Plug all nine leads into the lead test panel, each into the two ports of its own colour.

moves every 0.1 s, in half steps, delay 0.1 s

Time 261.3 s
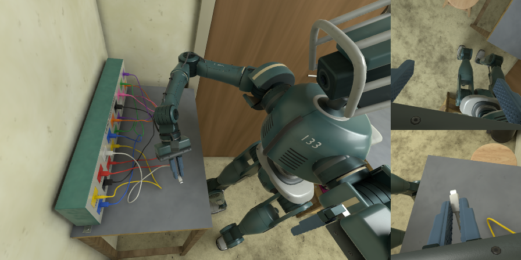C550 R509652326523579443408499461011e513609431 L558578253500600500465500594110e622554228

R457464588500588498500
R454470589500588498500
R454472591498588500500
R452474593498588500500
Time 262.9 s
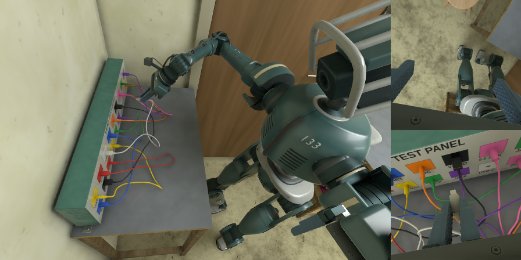C550 R466639402437577494492501600011e545602465 L558578253500600500465500594110e622554228

R431562540e484504493
R442578527500498500500e479506489
R457590517e477508487
R471596516
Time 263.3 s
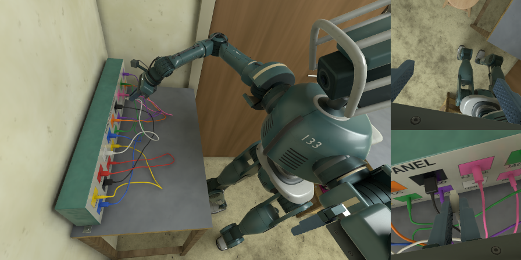C550 R452651411437577495493501600011e542603463 L558578253500600500465500594110e622554228

R476588525
R482564537
R485534543
R492514532
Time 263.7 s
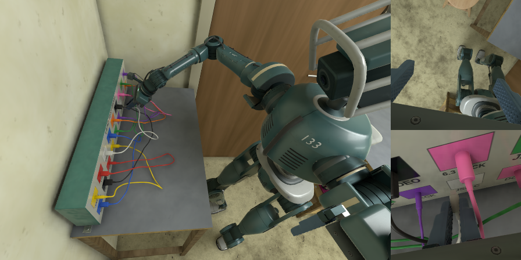C550 R446668417437577494492501600011e539606461 L558578253500600500465500594110e622554228

hold
hold
hold
hold
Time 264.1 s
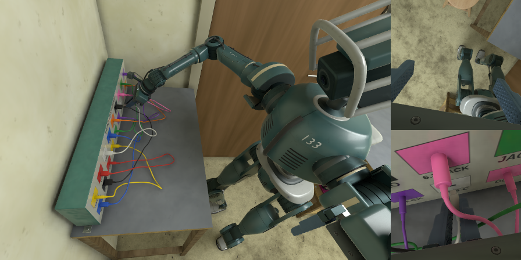C550 R445670421437577495492501600011e540606462 L558578253500600500465500594110e622554228

hold
R494502502498500500500
R490504501
R486504499
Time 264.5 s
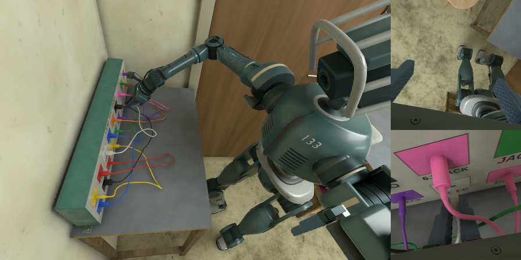C550 R444670421437577494493501600011e540606462 L558578253500600500465500594110e622554228

R486502499
R488500499
R486500499
hold
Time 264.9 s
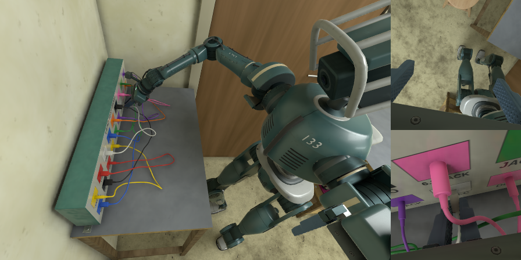C550 R443670421437578494493502600011e538606461 L558578253500600500465500594110e622554228

hold
hold
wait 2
R482500499
R476500499
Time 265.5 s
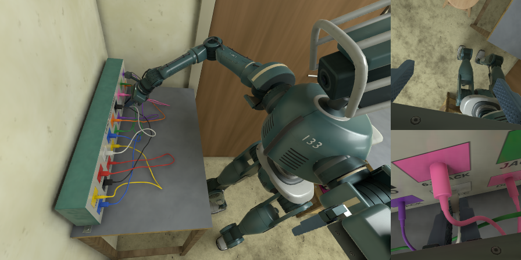C550 R443670421438578494493502600011e538606460 L559578253500600500465500594110e622554228

R470500496
R466498498
hold
hold
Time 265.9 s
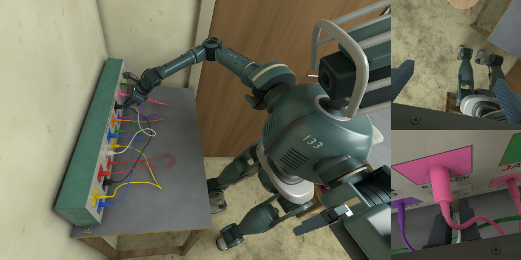C550 R442671421439579494492502600011e537607459 L559578253500600500465500594110e622554228

R478496499
R488494499
R494494500
R498494500
